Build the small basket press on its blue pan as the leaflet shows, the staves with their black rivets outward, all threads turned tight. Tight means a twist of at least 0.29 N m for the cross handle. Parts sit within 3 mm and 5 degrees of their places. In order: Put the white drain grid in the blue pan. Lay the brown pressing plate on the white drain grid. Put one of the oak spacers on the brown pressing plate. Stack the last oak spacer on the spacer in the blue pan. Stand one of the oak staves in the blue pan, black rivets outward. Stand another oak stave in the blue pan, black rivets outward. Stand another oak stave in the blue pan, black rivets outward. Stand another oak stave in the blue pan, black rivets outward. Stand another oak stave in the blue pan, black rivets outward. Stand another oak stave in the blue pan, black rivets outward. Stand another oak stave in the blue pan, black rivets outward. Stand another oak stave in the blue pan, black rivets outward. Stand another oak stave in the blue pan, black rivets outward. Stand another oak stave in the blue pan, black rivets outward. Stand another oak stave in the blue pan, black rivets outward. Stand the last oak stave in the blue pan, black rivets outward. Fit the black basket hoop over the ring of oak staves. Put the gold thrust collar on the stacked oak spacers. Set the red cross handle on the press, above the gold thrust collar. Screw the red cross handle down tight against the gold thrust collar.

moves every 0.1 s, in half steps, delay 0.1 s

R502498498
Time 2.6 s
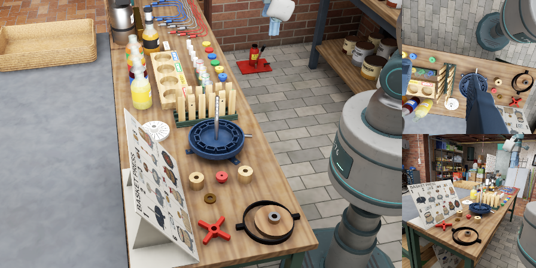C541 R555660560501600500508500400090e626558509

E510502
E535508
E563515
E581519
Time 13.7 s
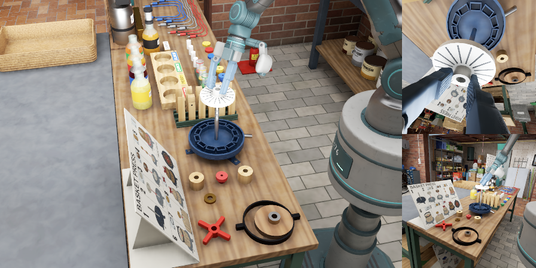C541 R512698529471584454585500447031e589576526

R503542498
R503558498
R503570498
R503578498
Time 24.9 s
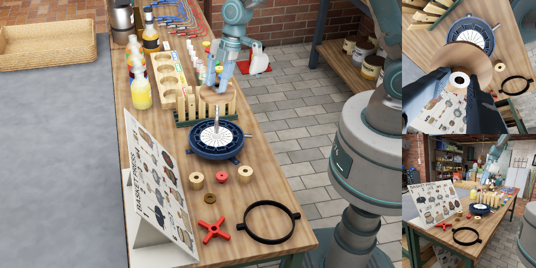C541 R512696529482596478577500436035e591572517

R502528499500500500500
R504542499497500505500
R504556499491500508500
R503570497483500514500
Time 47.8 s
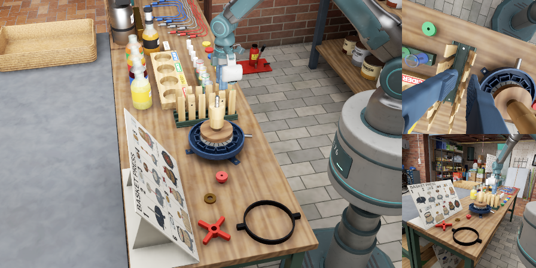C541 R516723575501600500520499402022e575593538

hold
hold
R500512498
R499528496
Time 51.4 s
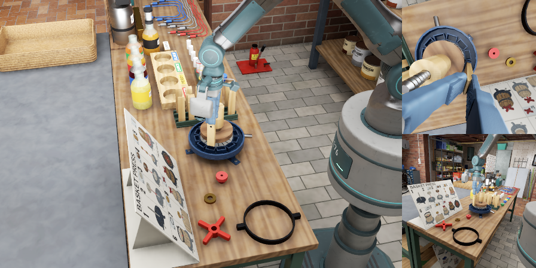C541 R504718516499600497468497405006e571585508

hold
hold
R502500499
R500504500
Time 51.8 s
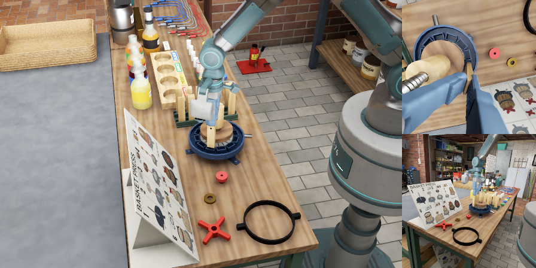C541 R504719516499600497468497405006e571586508

R498508501
R500510500502502499500
R502510499
R502508499500500500500
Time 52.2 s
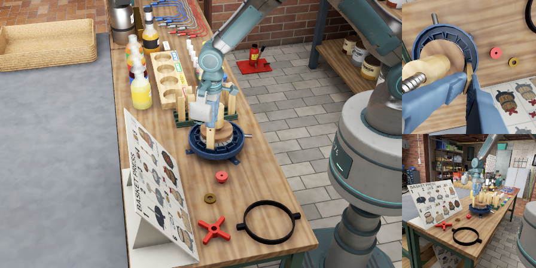C541 R503721516499600498467498405006e569587508

R502508499
R502510499
R504510499
R504508499
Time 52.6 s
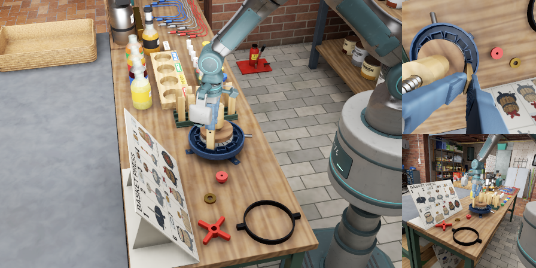C541 R504724516500600497468497405006e568589508

R502506499
hold
hold
R502498499
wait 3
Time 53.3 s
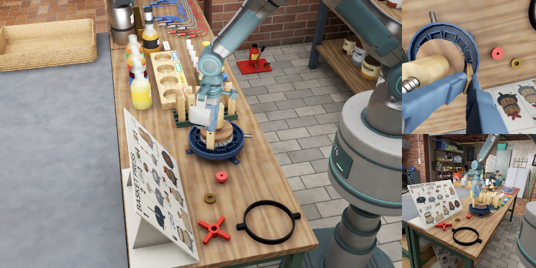C541 R503725516500600497468497405006e567589508

R502498499500500500510
hold
hold
hold
R503486497
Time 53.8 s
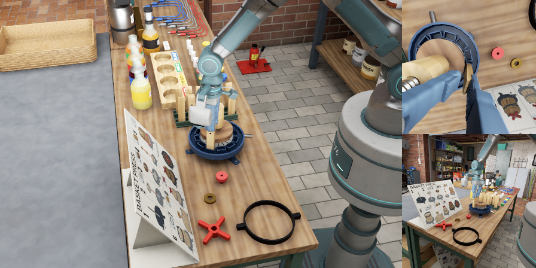C541 R503725516500600497468497405017e567590508

R502460493
R497436497501500502505
R488428508501498502500
R476436529500494500500
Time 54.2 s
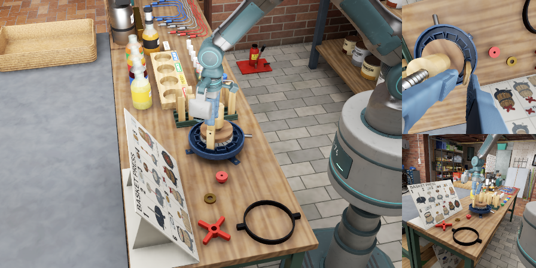C541 R503716516499600497468497405022e571586507

R456452559501490497500
R444470582502486499500
R448488600502480499500
R464504610502474500500
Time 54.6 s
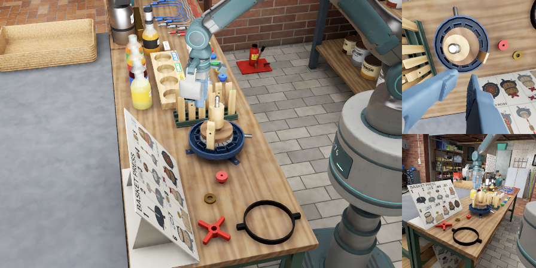C541 R493707529500600498476498403022e570587512

R484518618502466502500
R495534618502462502500
R492546613504460502500
R488554600504464502500
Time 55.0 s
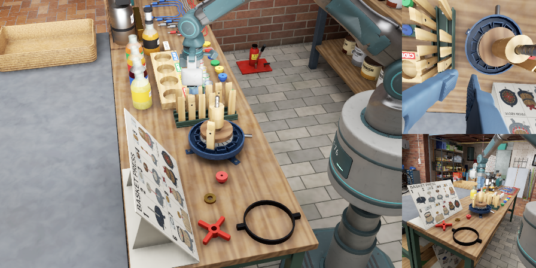C541 R489713554500600498501498400022e565596525

R490554574504472502500
R495542546504480500500
R497520518
R499502504
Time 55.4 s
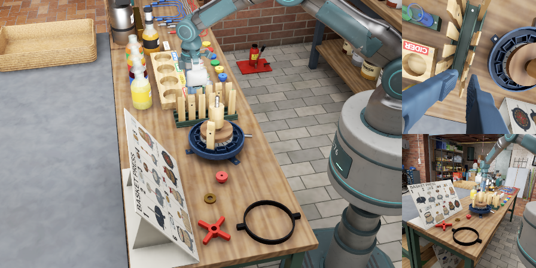C541 R487723568501600500520500402022e561608534

hold
hold
R502514498
R502528498
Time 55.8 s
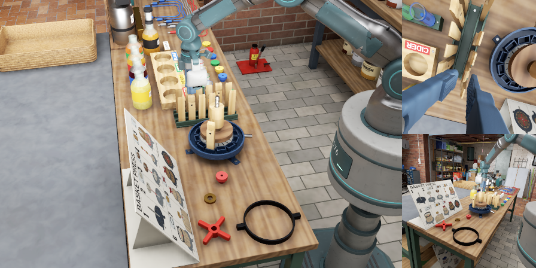C541 R487723569500600500520500402022e561608534

R502538498
R500534500
R502530500
R502520500500500502478
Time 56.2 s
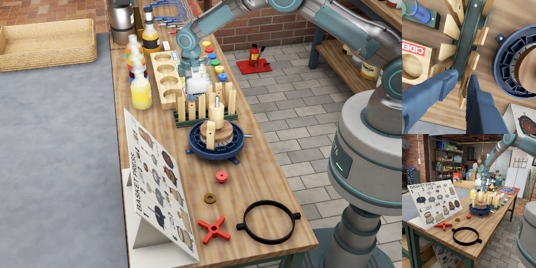C541 R487731569500600500520500402022e559613535

R502510500
hold
hold
hold
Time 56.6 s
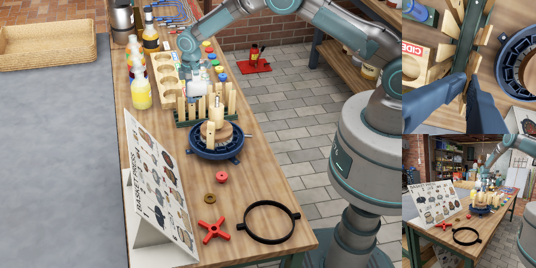C541 R487734569500600500520500402007e558615536

hold
R502490498
R502466498
R502436498
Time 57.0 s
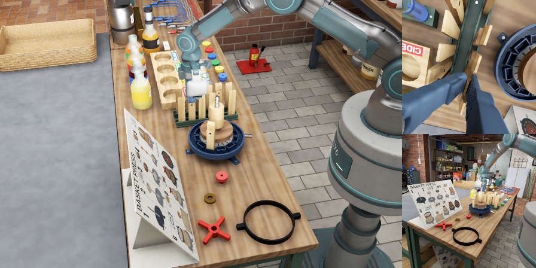C541 R487733569500600500520500402006e558614536

R503404495
R506386489
R508378479
R513384468
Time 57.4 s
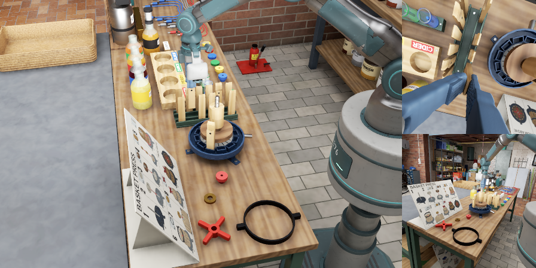C541 R487713568499600500519500402006e563604533

R524402454
R540424445
R567444444
R591456447
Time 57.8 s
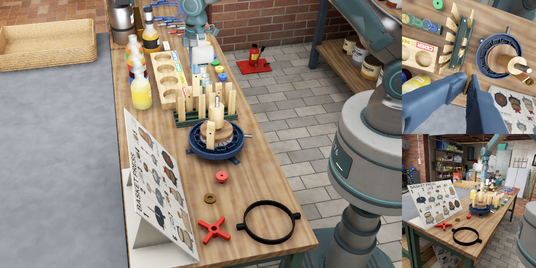C541 R493695559499600501519501402006e571590526

R606466452496500497500
R611470456
R607476455
R596482448
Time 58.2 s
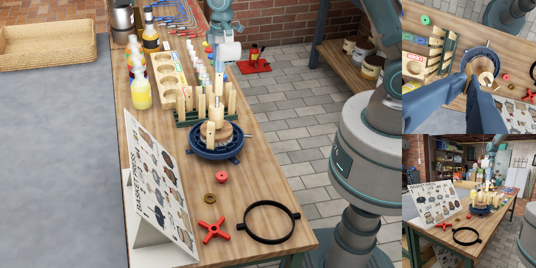C541 R514688549499600499519500402006e587575519

R565492440498500500500
R533502431
R496518420496500497500
R472534408
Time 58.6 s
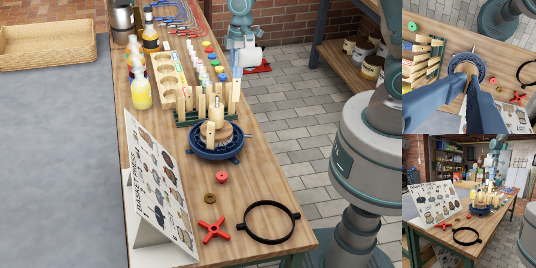C541 R525687536499600499519499402006e599567513

R457556412
R454574423
R463592443
R471600461
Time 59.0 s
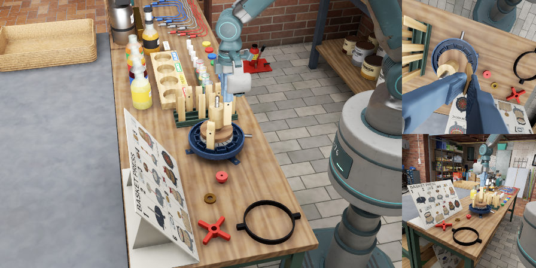C541 R516701519501600498519498402006e588572508

R486590479
R496570491
R500538498
hold
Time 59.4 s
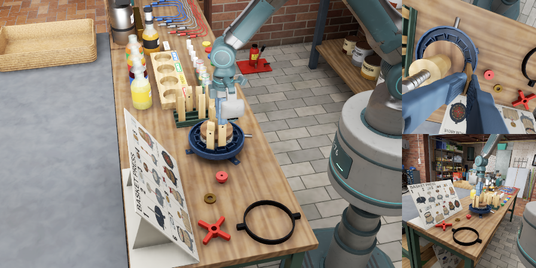C541 R513718515501600498519498402006e576581507

hold
hold
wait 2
R502500500
R502504500
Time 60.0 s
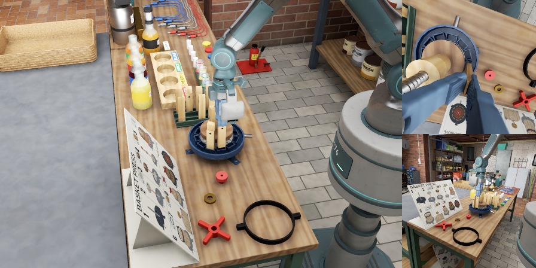C541 R513719515500600498519498402006e575582507

R502508500
R502510498
R502510498
R502510498
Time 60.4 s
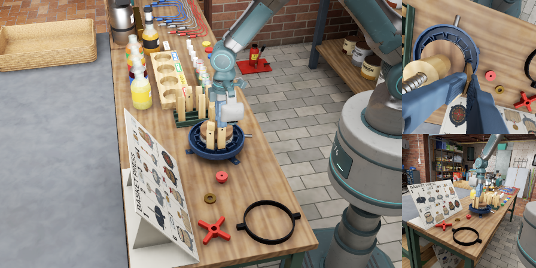C541 R513721516500600498519498402006e574583508

R502510498
R502510498
R502508498
R502508498
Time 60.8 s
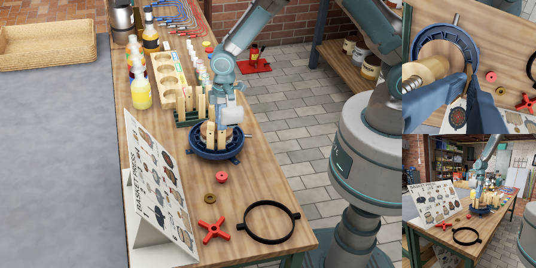C541 R513723516500600498519498402006e572585508

R502506500
hold
R502498498
hold
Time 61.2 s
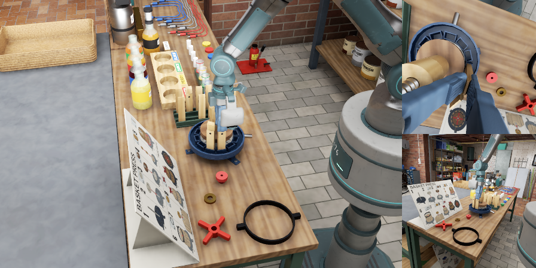C541 R513725516500600497519497402006e571585508

hold
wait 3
R502498500500500500510
hold
hold
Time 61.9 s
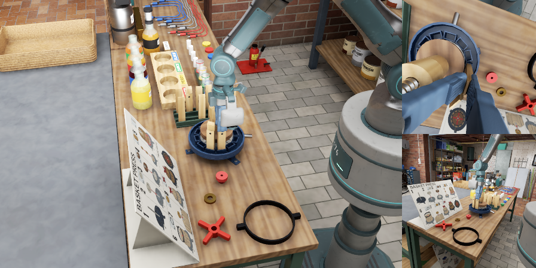C541 R513725516500600498519498402006e571585508

hold
R502490498
R503464495
R503434495500500502505
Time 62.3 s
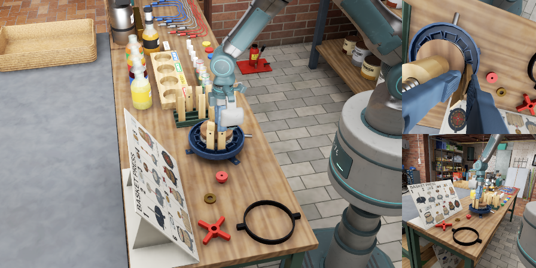C541 R513724516501600498519498402016e571585508

R504406503
R503398517500500500500
R500410541
R499432563502500498500
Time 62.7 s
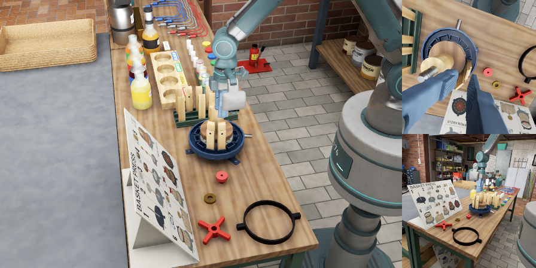C541 R513710516499600497519498402021e581577507

R500460590
R499484606
R497512614
R493534611
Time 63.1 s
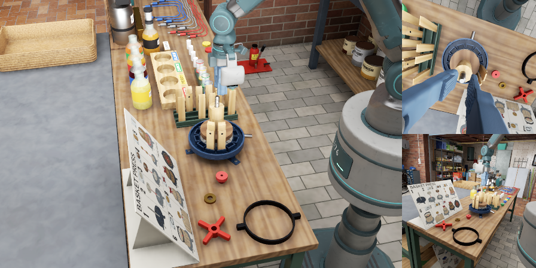C541 R513698534500600498519498402022e585575514

R488552606504500501500
R486562599
R483570592
R483574584
